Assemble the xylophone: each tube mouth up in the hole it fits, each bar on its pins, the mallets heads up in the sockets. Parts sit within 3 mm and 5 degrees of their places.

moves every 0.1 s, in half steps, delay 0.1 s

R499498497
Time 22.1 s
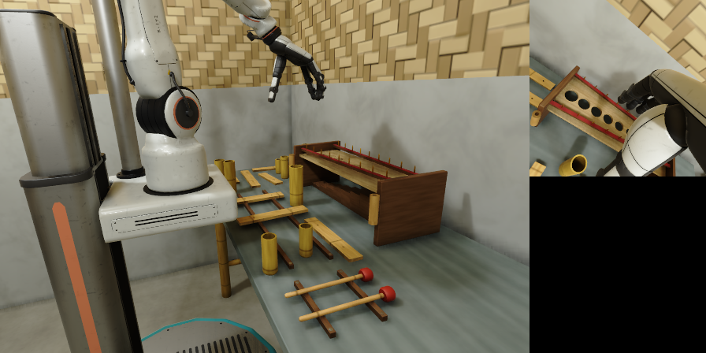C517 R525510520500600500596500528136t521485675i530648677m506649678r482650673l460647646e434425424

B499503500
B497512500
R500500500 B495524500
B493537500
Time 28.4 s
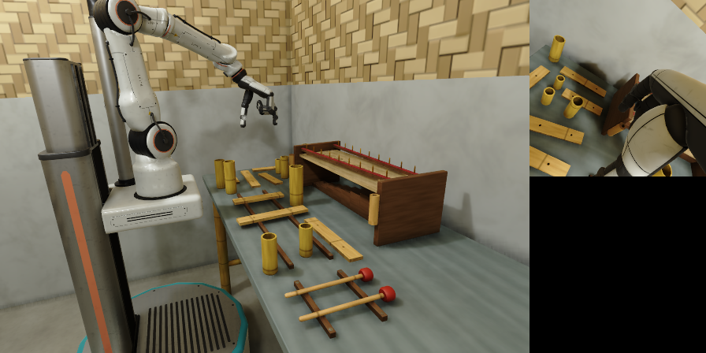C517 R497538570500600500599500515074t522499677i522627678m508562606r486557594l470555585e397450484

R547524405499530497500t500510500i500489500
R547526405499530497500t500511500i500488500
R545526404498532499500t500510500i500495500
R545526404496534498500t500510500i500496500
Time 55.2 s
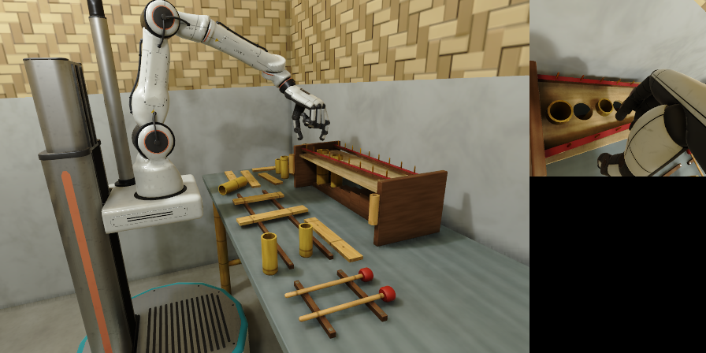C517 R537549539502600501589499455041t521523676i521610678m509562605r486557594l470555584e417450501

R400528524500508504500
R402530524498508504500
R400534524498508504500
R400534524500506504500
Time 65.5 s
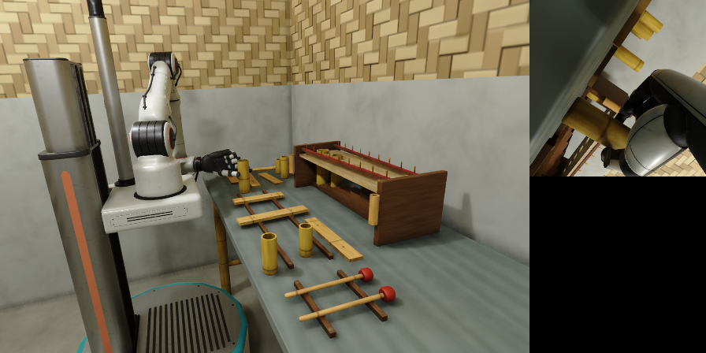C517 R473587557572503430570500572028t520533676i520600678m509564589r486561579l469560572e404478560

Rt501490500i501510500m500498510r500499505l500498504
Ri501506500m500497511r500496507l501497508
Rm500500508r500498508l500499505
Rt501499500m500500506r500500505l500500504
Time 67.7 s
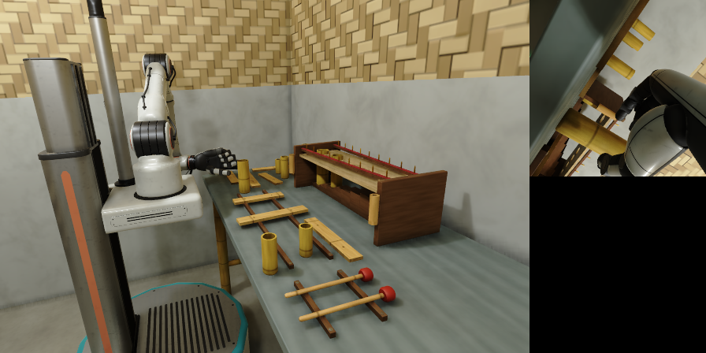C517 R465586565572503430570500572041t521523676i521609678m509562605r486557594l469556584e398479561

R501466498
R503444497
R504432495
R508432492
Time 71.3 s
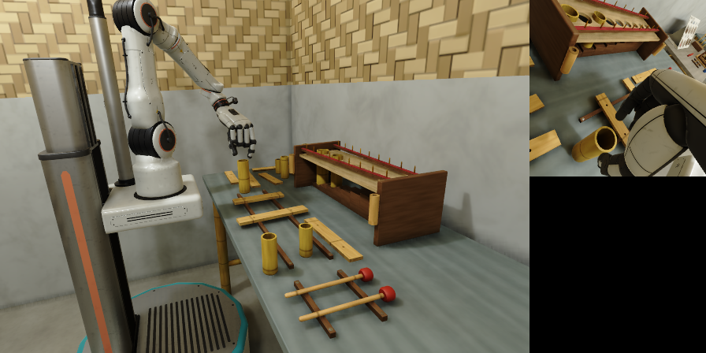C517 R474567556500600499572500431039t521525676i521608678m509562605r486557594l469556584e408449497

R501524498t500501500i500499500m500500501r499500500l501500500
R499522497t500509499i501492499m500500499r500500499l501500499
R499518497t499496501i499502501m500500502r500500501l500500501
R501510498r500500501l500500501
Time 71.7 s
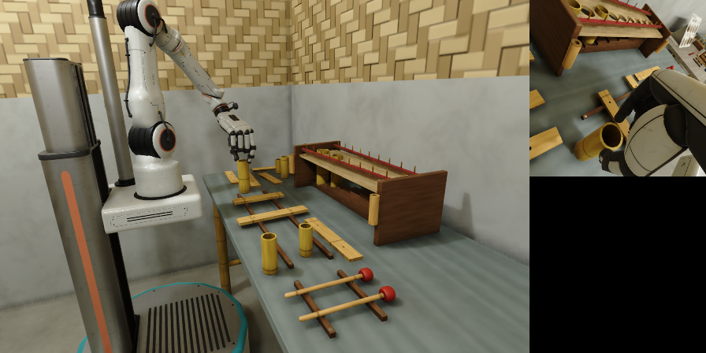C517 R474572556500600499573500431028t522533676i522601677m509562604r486557593l470556583e409449499

hold
Ri500501500
Rt500504500i500496500
Rt500510500i500491500
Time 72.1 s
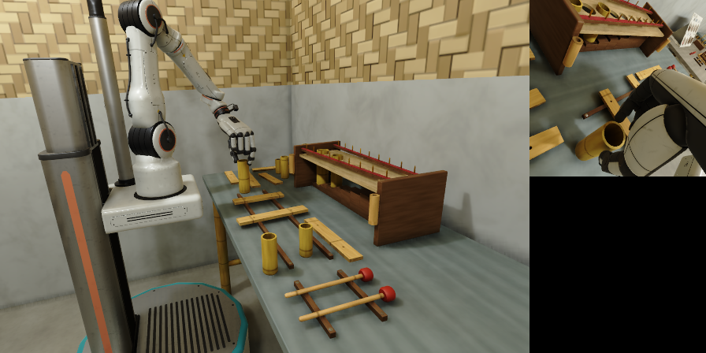C517 R474573556500600499573500431033t521528677i521604678m509562605r486557594l470555585e409449500

Rt500503500i500497500
Rt501510498i501489498m500500497r500500497l501500498
Rt501519495i502481495m500499495r500500496l501501496
Rt502525493i503475493r500500496
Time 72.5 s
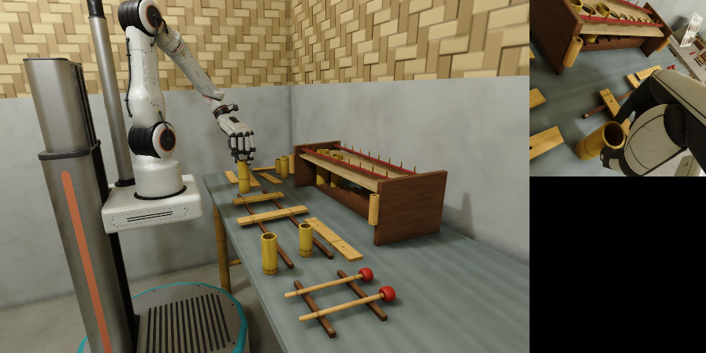C517 R474573556500600499573500431023t522535676i522598678m509561603r486557591l470556582e409449500

Rt502524494m500500495r500500496l501501496
Rm500500495r500500496l501501497
Rm500500496r500501496l501501497
Rm500500496r500501496l500501497
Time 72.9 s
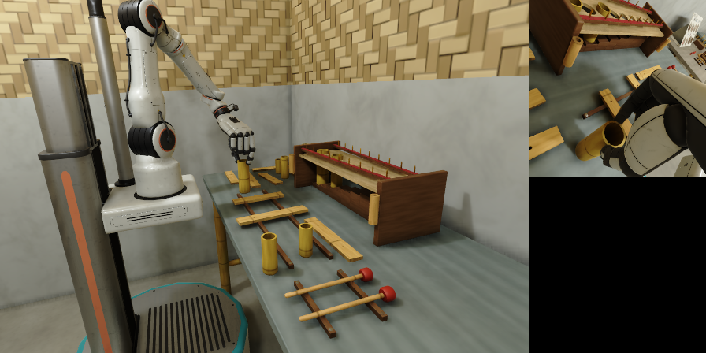C517 R474573556500600499573500431022t522536676i521598678m509561596r486557587l470557578e409449500

Rm500500496r500501496l500501497
R499496497m500500496r500501496l500501497
R499484497m500501497r500501496l500501497
R501468498
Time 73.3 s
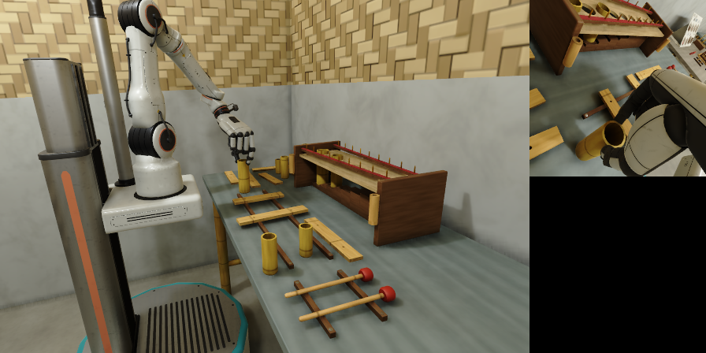C517 R474571556500600499573500431022t522536676i521598678m509561592r486558582l469559574e409449499

R503446499t501524494m500502498r499502498
R505428498
R515412496
R528404495
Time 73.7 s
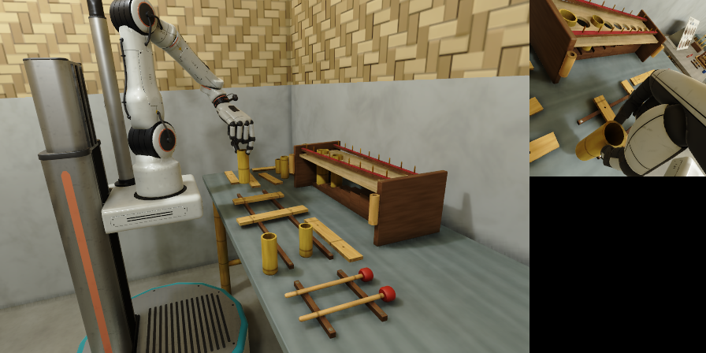C517 R476557555500600500573500431023t521536676i521598678m509563590r486560580l469559573e405449492

R542404494
R556410492
R569416491498496499500
R581426490498492499500
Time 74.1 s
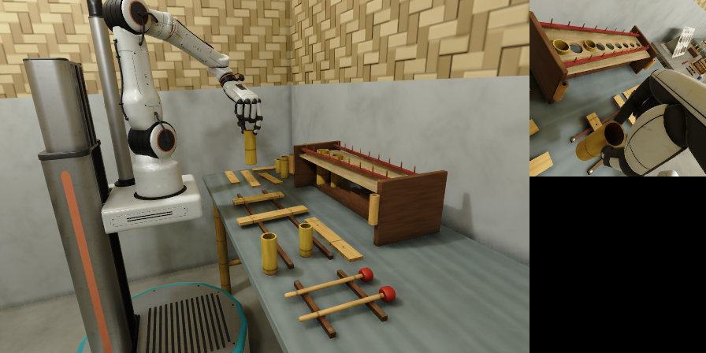C517 R487537554499600500573500432023t521536676i521598678m509563590r486560580l469559573e404449490

R588438489499486497500
R593446487501484498500
R596454486501484498500
R602460486499486497500
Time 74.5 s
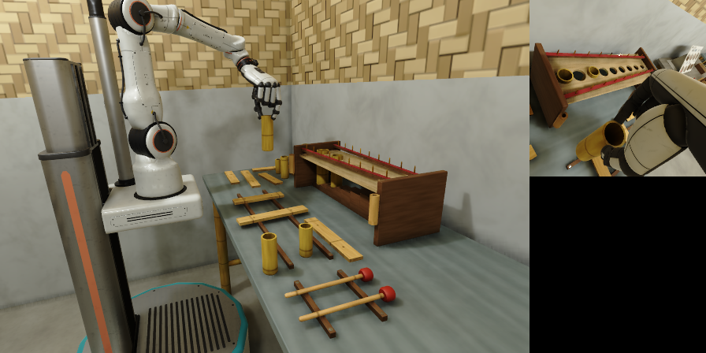C517 R507525552498600500580501441023t521536676i521598678m509563590r486560580l469559573e406449494

R602466486500486496500
R605468485500486496500
R603474484500486496500
R604480487502486496500
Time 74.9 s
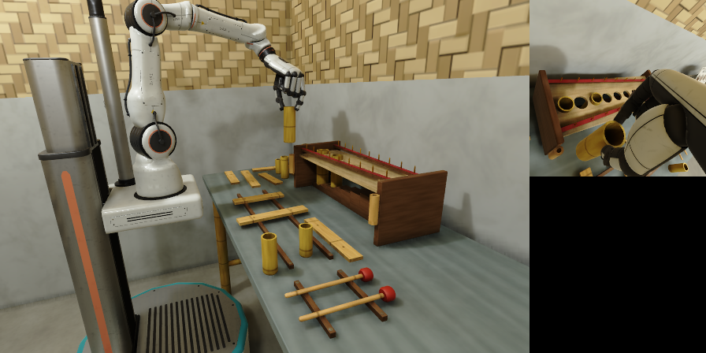C517 R529519549498600499586501449023t521536676i521598678m509563590r486560580l469559573e416449501

R607486486502482496500
R608494484500480496500
R600510485500488496500
R593526487
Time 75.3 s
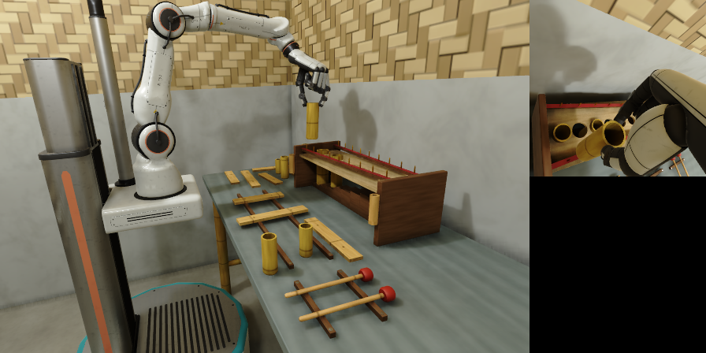C517 R552518546498600498592501460023t521536676i521598678m509563590r486560580l469559573e429452507

R568544491
R540552494502500495500
R519546497
R505534498
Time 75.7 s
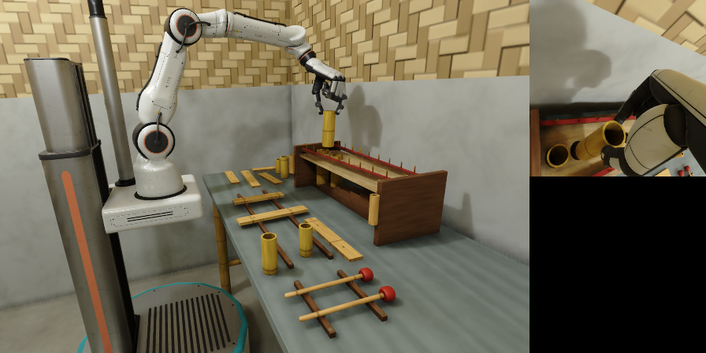C517 R562528545499600499592501460023t521536676i521598678m509563590r486560580l469559573e437455509

R498518499
R498504499
hold
hold
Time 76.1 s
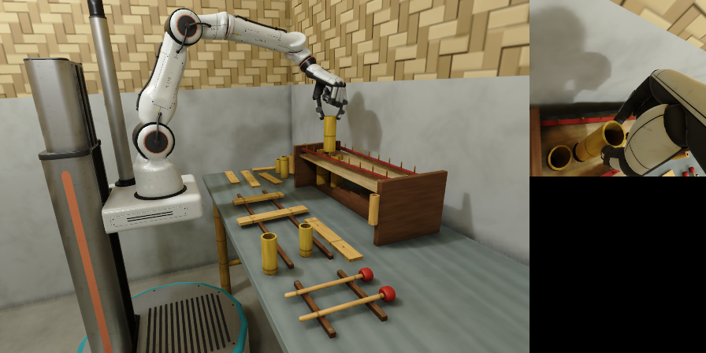C517 R563530545500600499592500460023t521536676i521598678m509563590r486560580l469559573e437455509

R499512497
R498524495501500498500
R497526497
R497518497
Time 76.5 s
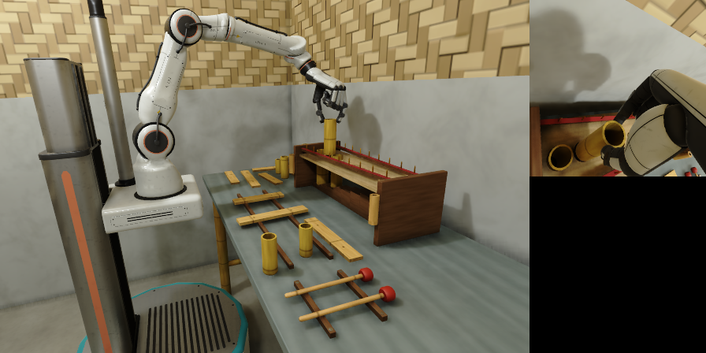C517 R563534544501600500592499460023t521536676i521598678m509563590r486560580l469559573e437455509

R498520499
R499526497
R498540499
R498556499
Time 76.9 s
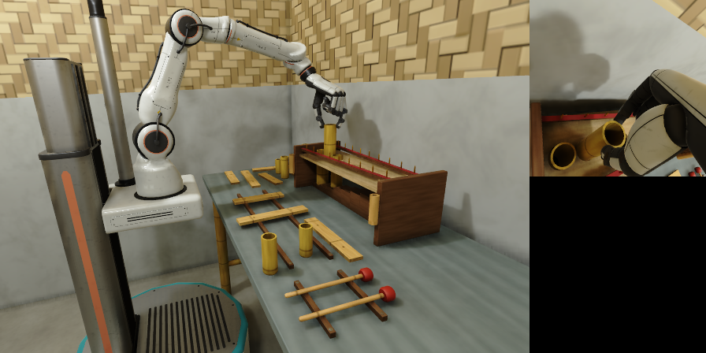C517 R563541544501600500592499460023t521536676i521598678m509563590r486560580l469559573e438456510

R498570499
R499576497
R497574497
R497570497
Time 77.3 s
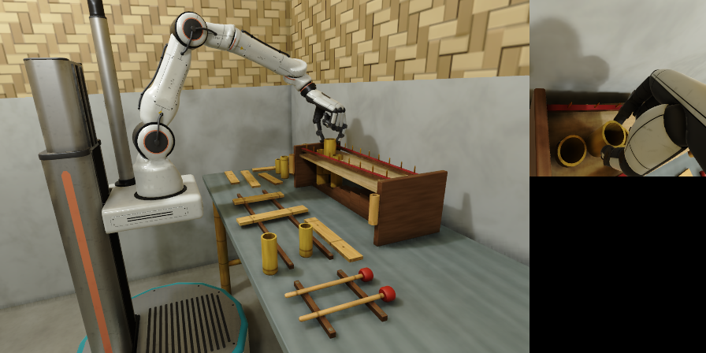C517 R563557544500600500592500460023t521536676i521598678m509563590r486560580l469559573e442458511

R498552499
R498534499
R498514499
hold
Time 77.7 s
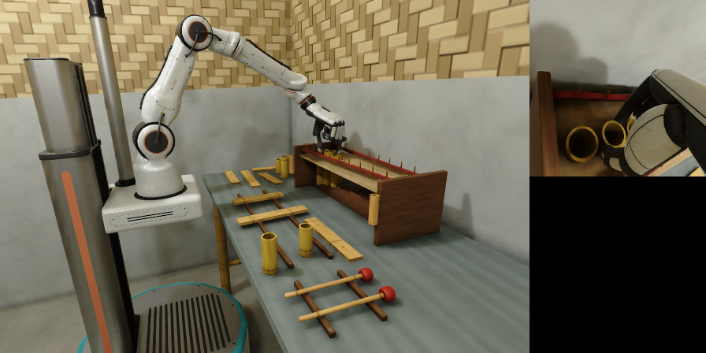C517 R563566544501600500592499460023t521536676i521598678m509563590r486560580l469559573e444459513

R499498497
hold
Rt500518496i503481496r500501499
Rt500506499i501494499
Rt500499500i500501500r500499500
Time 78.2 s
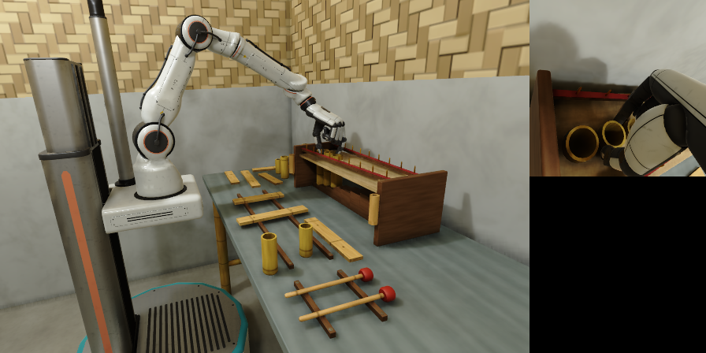C517 R563566544501600500592499460024t521535676i521598678m509563590r486560580l469559573e444459513

Rt500499500r500499500
R498498499t500498500i500501500
Rt500498500i500502500
Rt500495500i500504500m500499502r500500502l500499502
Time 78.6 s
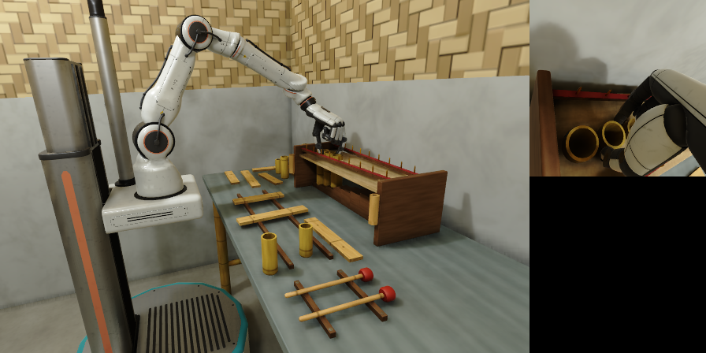C517 R563566544501600500592499460028t521533676i521601678m509563590r486559580l469559573e444459513

Rt500495500i500504500m500499508r500497504l501498505
Rm500498510r500498508l500498504
Rm500499510r500499506l501498507
Rm499500507r500500504l501499506
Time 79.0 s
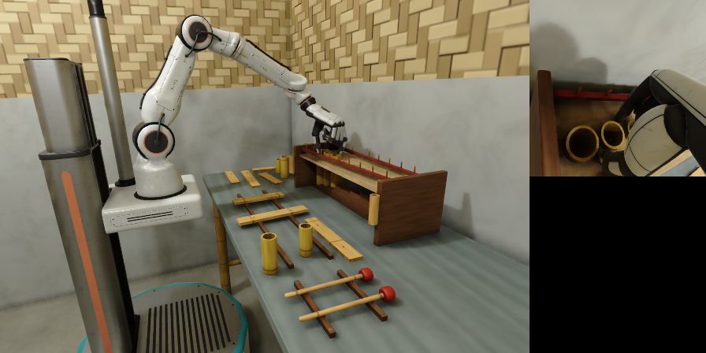C517 R563566544501600500592499460033t521529676i521605678m509561600r486557587l469556578e444459513

Rm499501505r500500503l501499506
Rr500500503l500500503
Rr500500503
Rr500500503
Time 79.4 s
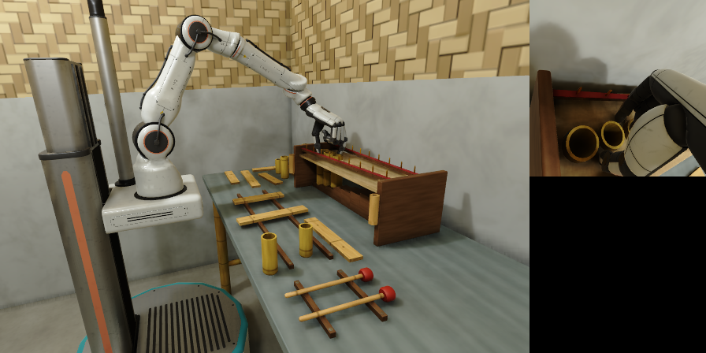C517 R563566544501600500592499460034t521528676i521605678m508562605r486557592l469556584e444459513

R499496497
R499482497
R498466499
R498450499
R497442501
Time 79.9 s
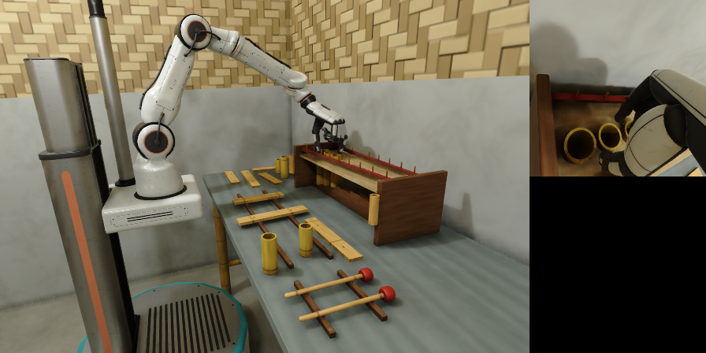C517 R563561544501600500592499460034t521528676i521605678m508562605r486557593l469556584e442458512

R499446508
R498456519t500498500i500501500
R496470544
R493476569
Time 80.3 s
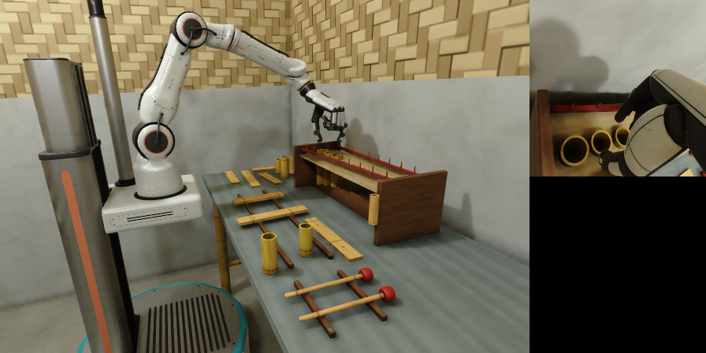C517 R563551547501600500592499460035t521527676i522606678m508562605r486557593l469556584e441457512

R492486593503498499500
R490494601508496497500
R491500605515494496500
R491500603520492494500
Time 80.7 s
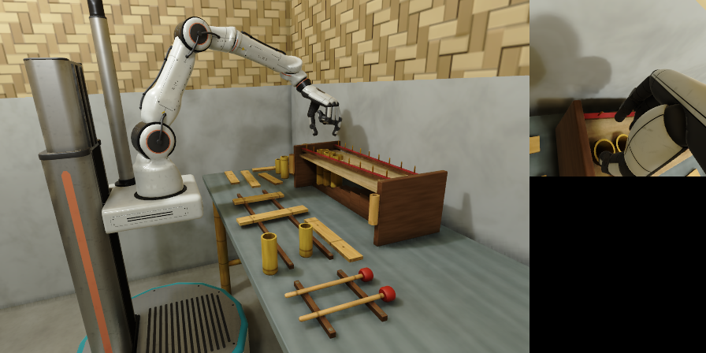C517 R561548568502600503592499462036t521527676i522606678m508562605r486557593l469556584e443460519

R491504605520490494500
R491506603518492495500
R491508603518494495500
R492508602515494496500
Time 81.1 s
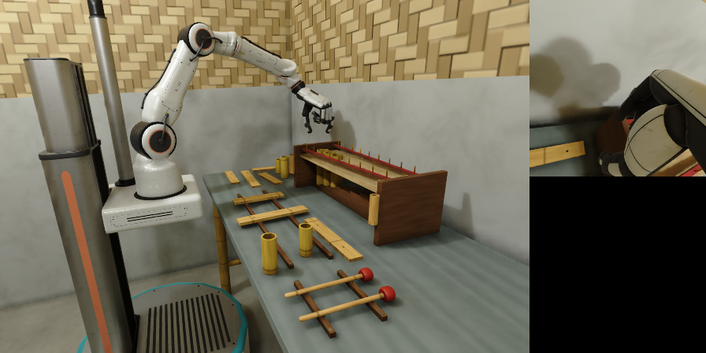C517 R560550592505599515594500467036t521527676i522606678m508562605r486557593l469556584e445464526

R491510603515494496500
R493512604516494494500
R491516603518494495500
R492516602520492494500
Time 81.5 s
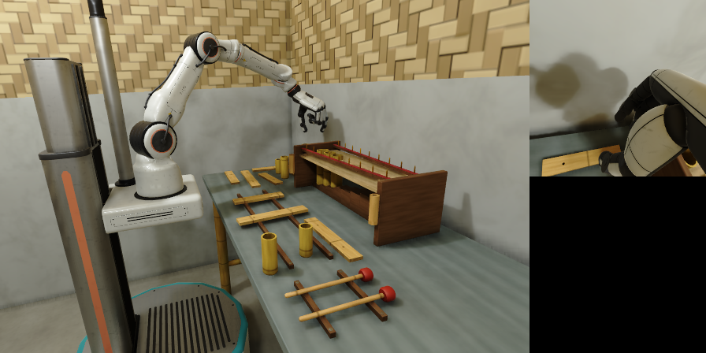C517 R559552615508596525596500471036t521527676i522606678m508562605r486557593l469556584e448470535

R494520598520492494500
R492524597520492494500
R492534597515494496500
R494540593508498497500
